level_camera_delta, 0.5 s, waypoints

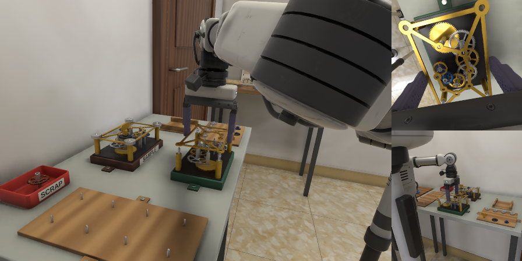R 40 201 557, 0 100 0, -96 0 29, 96. Base. Camera 294, 2 33 94, 100 -6 0

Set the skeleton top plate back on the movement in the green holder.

R500512500500500500492 B500500500
